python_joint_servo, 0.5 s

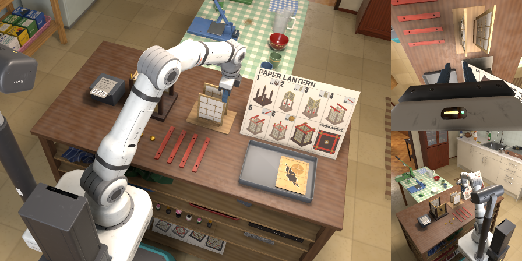R joints 25 31 85 1 62 66, 599 -249 232, 4 0 -100, 100 -2 4, 30. Torso joints 490. Base. Camera -476 -407 1282, 63 16 -76, 31 -95 6
arm.servo_j([0.439, 0.537, 1.492, 0.018, 1.078, 1.148])
arm.gripper.move(0.030)
torso.move(0.490)
base.move(0.000, 0.000, 0.000)

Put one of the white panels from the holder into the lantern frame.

arm.servo_j([0.326, 0.594, 1.457, -0.002, 1.088, 1.268])
